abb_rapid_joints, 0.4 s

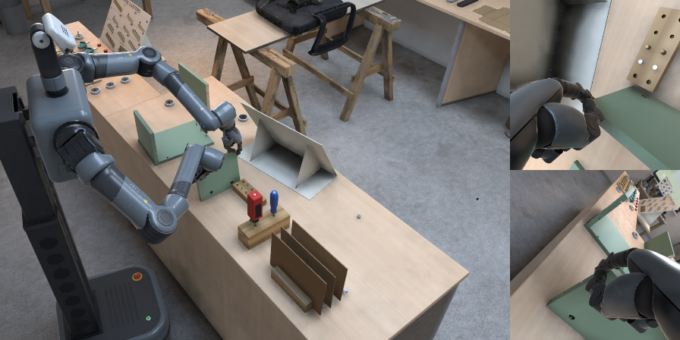R joints 30 47 -51 113 74 -58 -55, 471 -43 146, 21 6 -98, -25 97 1, 0, tips 35 77 94, 30 111 120, 6 40 65, -13 38 59. L joints 76 31 -91 82 67 -81 63, 584 72 175, -44 34 -83, -89 -4 45, 0, tips 35 -78 94, 30 -110 120, 6 -40 65, -13 -37 59. Torso joints 755. Base. Camera 127 -1408 1466, 27 69 -67, 93 -37 1
T_ROB_R: MoveAbsJ [30.3,47.0,-50.8,112.8,74.2,-58.0,-55.4], vmax, fine, tool0;
T_ROB_R: g_MoveTo 0.0;
T_ROB_R: Set_thumb [35.4,77.4,94.5];
T_ROB_R: Set_index [29.6,110.7,120.0];
T_ROB_R: Set_middle [5.6,40.0,64.9];
T_ROB_R: Set_ring [-13.0,37.7,59.4];
T_ROB_L: MoveAbsJ [76.5,31.4,-90.7,82.1,67.1,-81.0,63.1], vmax, fine, tool0;
T_ROB_L: g_MoveTo 0.0;
T_ROB_L: Set_thumb [35.2,-77.6,94.2];
T_ROB_L: Set_index [29.6,-110.4,120.3];
T_ROB_L: Set_middle [5.6,-40.5,64.7];
T_ROB_L: Set_ring [-13.0,-37.3,59.3];
Set_torso [755.1];
Set_base [0.0,0.0,0.0];

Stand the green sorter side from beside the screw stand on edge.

T_ROB_R: MoveAbsJ [27.7,48.6,-47.0,109.8,81.7,-55.3,-62.2], vmax, fine, tool0;
T_ROB_R: Set_thumb [35.1,77.7,94.0];
T_ROB_R: Set_index [28.6,102.7,123.0];
T_ROB_R: Set_middle [5.6,40.1,65.4];
T_ROB_R: Set_ring [-12.8,37.7,59.7];
T_ROB_L: MoveAbsJ [78.3,22.6,-91.4,72.6,70.0,-85.9,59.8], vmax, fine, tool0;
T_ROB_L: Set_index [27.6,-88.3,126.4];
T_ROB_L: Set_middle [5.6,-40.6,64.9];
T_ROB_L: Set_ring [-12.8,-37.3,59.3];
